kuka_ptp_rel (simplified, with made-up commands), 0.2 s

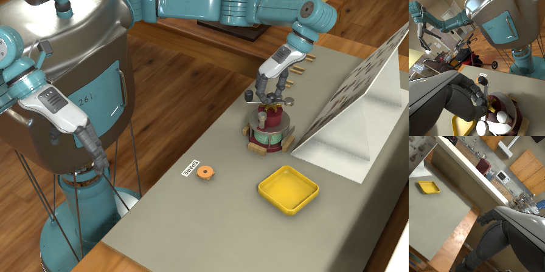R joints 140 69 -82 119 -85 98 -130, 433 -306 315, 0 0 -100, 100 0 0, 96, tips 15 -12 123, 21 106 124, 4 106 125. L joints 98 28 -60 55 109 -108 -78, 569 195 163, 0 0 -100, 41 91 0, 19, tips 15 -28 124, 24 -62 126, 6 -62 125. Torso joints 222. Base. Camera 993 -702 944, -42 60 -68, 83 55 -3

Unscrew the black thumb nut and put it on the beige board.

R: PTP_REL {A1 -0.03, A2 0.08, A3 -0.01, A4 -0.02, A5 -0.01, A6 -0.04, A7 -0.09}
L: PTP_REL {A1 -1.35, A2 2.72, A3 0.87, A4 5.12, A5 -0.49, A6 4.23, A7 7.59}
L: GRIP(2.7)
L: SET_thumb({thumb_x 0.0, thumb_y -3.6, thumb_z -2.2})
L: SET_index({index_x -0.2, index_y 1.9, index_z -1.3})
L: SET_middle({middle_x 0.0, middle_y 2.3, middle_z -1.1})
